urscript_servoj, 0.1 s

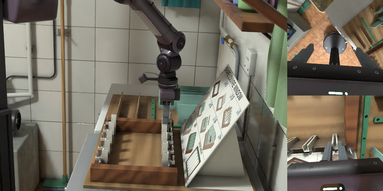R joints 72 90 -112 96 -49 -4 -42, 303 -516 82, 0 0 -100, 70 71 0, 13. L joints 135 12 -115 88 -78 44 161, 482 36 479, 0 0 -100, 0 -100 0, 110. Torso joints 916. Base. Camera -783 -1547 669, 65 69 -32, 73 -68 4
servoj([1.2535, 1.5769, -1.9627, 1.6690, -0.8636, -0.0628, -0.7271]) # right
rq_move(225) # right
servoj([2.3577, 0.2052, -2.0095, 1.5425, -1.3594, 0.7709, 2.8167]) # left
rq_move(0) # left
set_torso([0.916])
set_base([0.000, 0.000, 0.0000])

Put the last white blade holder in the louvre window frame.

servoj([1.2534, 1.5777, -1.9629, 1.6707, -0.8615, -0.0652, -0.7273]) # right
rq_move(188) # right
set_base([0.000, 0.000, 0.0001])
